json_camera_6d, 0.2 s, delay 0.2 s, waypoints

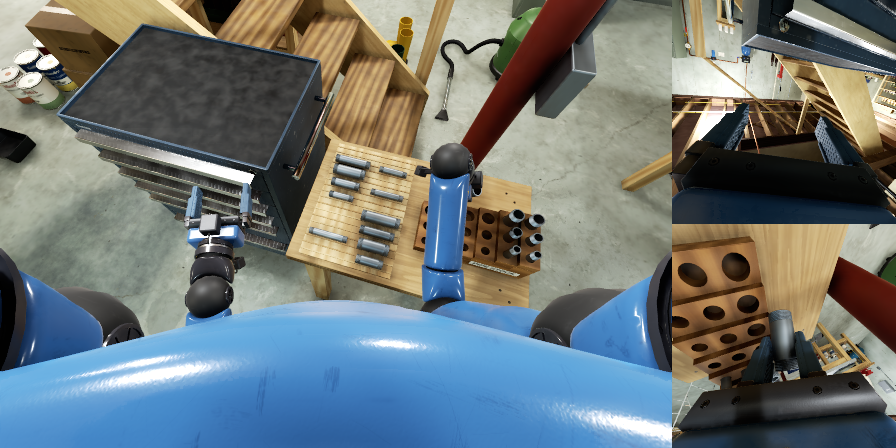R 347 -88 750, 52 16 84, 13 -99 11, 32. L -244 -68 603, -9 -89 45, -100 8 -4, 94. Base. Head 0 66. Camera 1601, 0 -41 -91
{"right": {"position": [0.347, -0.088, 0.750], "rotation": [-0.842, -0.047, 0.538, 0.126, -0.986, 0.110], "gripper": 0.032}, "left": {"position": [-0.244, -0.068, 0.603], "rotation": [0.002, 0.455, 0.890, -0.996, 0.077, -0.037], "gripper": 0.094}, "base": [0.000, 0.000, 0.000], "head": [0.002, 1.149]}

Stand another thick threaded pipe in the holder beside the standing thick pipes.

{"right": {"position": [0.414, -0.038, 0.730], "rotation": [-0.617, 0.130, 0.776, 0.043, -0.979, 0.198], "gripper": 0.022}, "left": {"position": [-0.243, -0.067, 0.603], "rotation": [0.008, 0.458, 0.889, -0.996, 0.080, -0.032], "gripper": 0.094}, "base": [0.000, 0.000, 0.000], "head": [0.001, 1.149]}
